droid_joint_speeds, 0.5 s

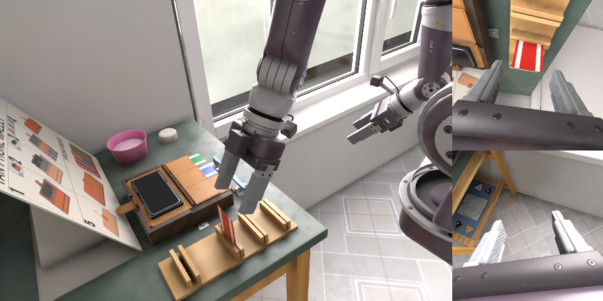R joints 9 46 38 106 148 52 -8, 462 -158 -10, 62 33 -71, 48 -88 1, 69. L joints 7 5 45 112 113 -33 -35, 335 332 123, 0 50 -87, -100 0 0, 70. Torso joints 704. Base. Camera -34 528 499, 74 -38 -56, -53 -84 -12

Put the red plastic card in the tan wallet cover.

[0.00, 0.00, 0.00, 0.00, 0.00, 0.00, 0.00, 0.26, 0.09, 0.09, 0.16, -0.14, -0.22, 0.06, 0.15, 0.29, 0.000, 0.000, 0.000, 0.000]
